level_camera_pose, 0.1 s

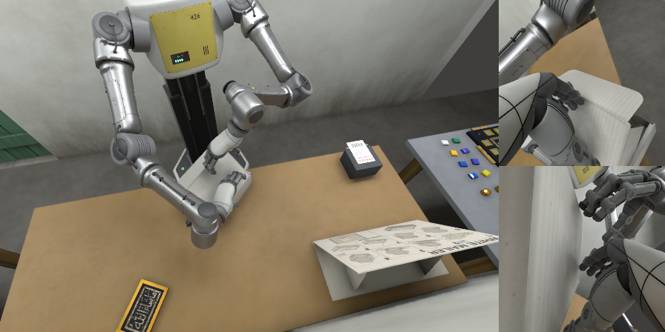R -51 782 406, 39 80 45, 12 -53 84, 87, tips 10 -1 134, 25 103 135, 7 103 135, -11 104 131. L -90 685 481, 6 100 7, 86 -8 51, 86, tips 10 0 134, 25 -102 135, 7 -103 136, -12 -103 131. Base. Camera 877, 0 83 55, 100 0 0
R487696351539580545512447584087t500500500i500500500m500500500r500500500 L477671370506600507586492551086t500500500i500500500m500500500r500500500 B500500500

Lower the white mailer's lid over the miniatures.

R487695351539580545512447584087 L467670376509600503579491561087i500499500
